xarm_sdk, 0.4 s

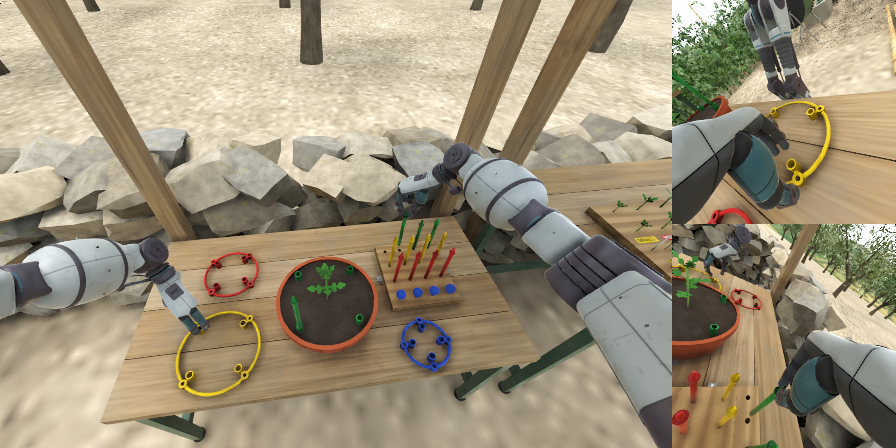R 848 -210 251, 0 1 -100, 33 94 0, 0, tips 22 47 153, 25 71 154, 9 54 83. L 501 484 67, 0 0 -100, 57 82 0, 61, tips 22 -18 153, 34 -98 154, 9 -99 154. Head 3 46. Camera 137 4 908, 70 4 -72, 5 -100 0
right.set_servo_cartesian([848.3, -209.8, 251.0, 179.8, -0.4, 160.7])
right.set_gripper_position(0)
right.move_thumb(21.5, 46.6, 153.1)
right.move_index(25.0, 70.8, 154.5)
right.move_middle(8.9, 54.5, 83.2)
left.set_servo_cartesian([501.3, 483.9, 66.6, 180.0, 0.1, 145.3])
left.set_gripper_position(433)
left.move_thumb(21.7, -17.5, 153.1)
left.move_index(33.8, -98.3, 154.4)
left.move_middle(9.0, -98.8, 154.5)
head.move(2.9, 45.9)

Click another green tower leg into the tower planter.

right.set_servo_cartesian([812.6, -138.6, 309.3, 179.9, -0.4, 160.8])
right.set_gripper_position(2)
right.move_thumb(22.3, 54.6, 150.7)
right.move_index(26.2, 62.3, 151.6)
right.move_middle(8.9, 55.5, 78.9)
left.set_servo_cartesian([500.6, 484.1, 65.9, 180.0, 0.1, 145.3])
left.set_gripper_position(436)
left.move_thumb(21.4, -16.7, 153.4)
left.move_index(33.7, -98.2, 154.1)
left.move_middle(9.0, -98.7, 154.5)
